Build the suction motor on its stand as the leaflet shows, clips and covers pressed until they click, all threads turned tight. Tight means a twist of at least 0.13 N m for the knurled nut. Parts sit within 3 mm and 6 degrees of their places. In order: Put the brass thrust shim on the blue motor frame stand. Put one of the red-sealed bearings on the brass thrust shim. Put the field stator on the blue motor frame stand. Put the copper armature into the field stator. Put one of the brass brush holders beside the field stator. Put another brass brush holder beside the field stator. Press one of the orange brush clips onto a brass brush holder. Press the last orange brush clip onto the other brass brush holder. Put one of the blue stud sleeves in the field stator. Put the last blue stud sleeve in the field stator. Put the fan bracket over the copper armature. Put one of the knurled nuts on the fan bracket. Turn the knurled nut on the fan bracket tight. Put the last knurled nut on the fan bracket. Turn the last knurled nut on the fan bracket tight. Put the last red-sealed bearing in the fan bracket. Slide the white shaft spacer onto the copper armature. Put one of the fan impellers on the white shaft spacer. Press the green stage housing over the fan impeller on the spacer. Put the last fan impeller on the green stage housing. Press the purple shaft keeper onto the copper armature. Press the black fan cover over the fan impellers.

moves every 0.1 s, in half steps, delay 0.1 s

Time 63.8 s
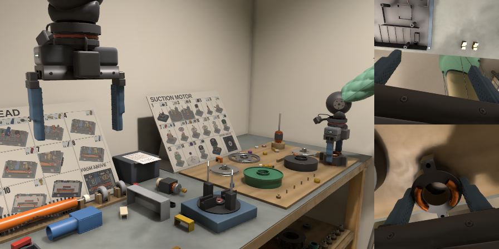C511 R642591550500600500571500570072e725452505 L459529373500600500579500562110e435443252

R501498498500500500490
R501498498502500499490
hold
hold
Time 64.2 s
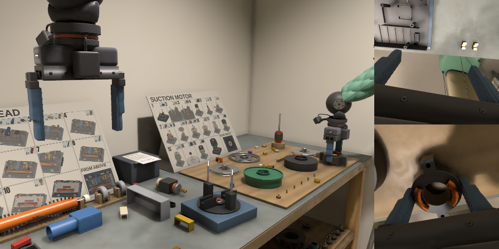C511 R642591550500600500571500570072e725452505 L459529373500600500579500562110e435443252

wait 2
R499482498
R499464496
R484444488
R469434472
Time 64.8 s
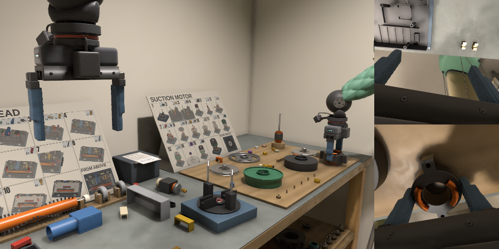C511 R642588550501600500571499570072e727451504 L459529373500600500579500562110e435443252

R444442450
R427458436500502500500e476502517
R416472426e464510525
R414474427498502501500e460516526
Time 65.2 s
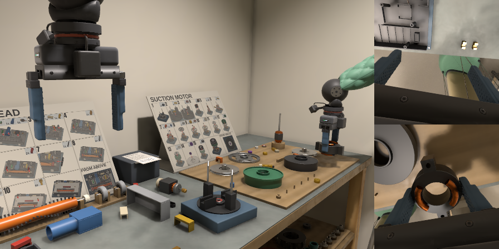C511 R632578541501600500572499570072e727449504 L459528373500600500579500562110e435443252

R419476428e458516527
R416474426501502502500e451514531
R421472427e448518530
R420474425500502500500e444522531
